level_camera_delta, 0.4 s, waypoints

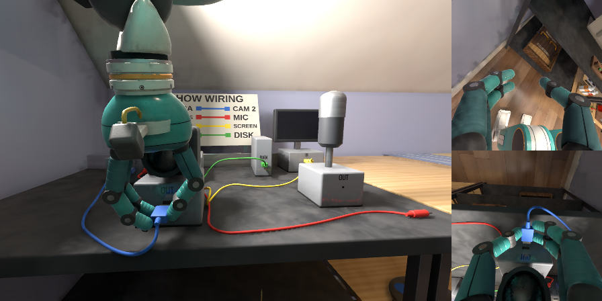R -83 109 248, 0 97 23, -98 4 -18, 14, tips 0 -15 144, 12 17 146, -12 15 146. L -273 387 -38, -7 72 70, 73 -44 52, 40, tips 0 29 145, 12 -28 146, -12 -28 146. Base. Camera 934, 0 12 99, 100 0 0

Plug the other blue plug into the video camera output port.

R500501527500497501486t500521490i500482493m500483493 L500500500500500500499t500500499i500500500m500500500 B500500500
